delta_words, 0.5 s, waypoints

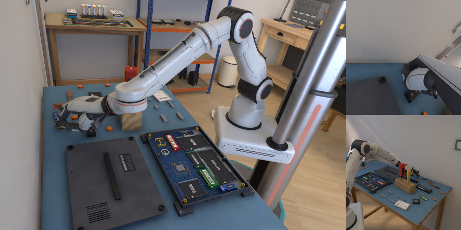R -259 543 678, -24 96 11, -86 -26 44, 15, tips 48 114 131, 30 152 176, 5 147 178, -13 47 96, -28 48 88. Base. Camera 1345, 7 52 85, 99 -13 0

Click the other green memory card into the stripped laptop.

R right 17 up 1 away 7 tipright 1 open 1t500500500i500502500m504503501r500500499l502500500 B500500500
